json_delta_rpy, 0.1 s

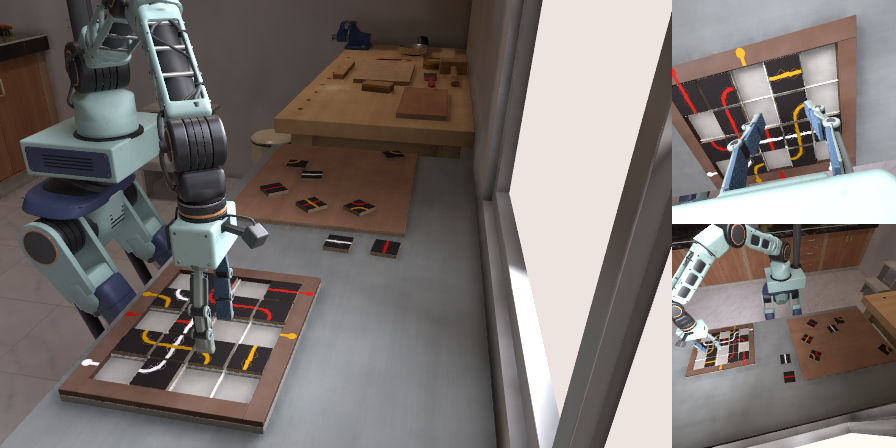R 462 -465 64, 0 0 -100, 4 -100 0, 70. Base. Camera 761 -1087 573, -17 88 -45, 98 19 2

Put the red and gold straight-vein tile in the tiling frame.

{"arm": {"position": {"x": 0.5, "y": 21.4, "z": 4.2}, "rotation": {"roll": 0.0, "pitch": 0.2, "yaw": 1.8}}}
